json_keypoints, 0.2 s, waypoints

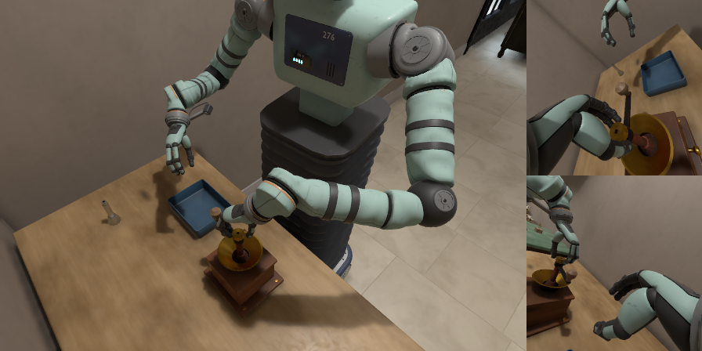R 410 -147 1061, 19 50 -85, 85 35 39, 46, tips 13 10 104, 20 69 105, 5 69 105. L 454 90 1032, 0 1 -100, -49 87 1, 30, tips 14 -18 104, 20 -61 105, 4 -60 105. Base. Camera 729 417 1653, -52 -47 -72, -66 75 -1
{"right": {"points": [387.5, -206.8, 1163.0, 382.1, -158.4, 1048.4, 438.4, -135.6, 1074.5], "thumb": [12.7, 9.9, 104.1], "index": [19.9, 68.7, 105.0], "middle": [5.3, 68.7, 105.3]}, "left": {"points": [454.0, 89.0, 1151.9, 441.4, 112.0, 1032.2, 465.8, 68.6, 1031.7], "thumb": [13.7, -17.7, 104.3], "index": [19.7, -60.6, 105.5], "middle": [4.4, -59.5, 104.6]}, "base": [0.0, 0.0, 0.000]}

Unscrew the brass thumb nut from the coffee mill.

{"right": {"points": [387.9, -206.8, 1163.0, 382.3, -158.5, 1048.4, 439.0, -135.5, 1074.6], "thumb": [12.9, 9.6, 104.1], "index": [20.0, 68.7, 105.0], "middle": [5.2, 68.9, 105.4]}, "left": {"points": [455.4, 90.3, 1152.4, 454.3, 114.8, 1032.4, 455.8, 65.3, 1032.5], "thumb": [13.0, -17.7, 104.2], "index": [19.7, -60.7, 105.5], "middle": [4.9, -60.0, 104.8]}, "base": [0.1, 0.1, 0.000]}
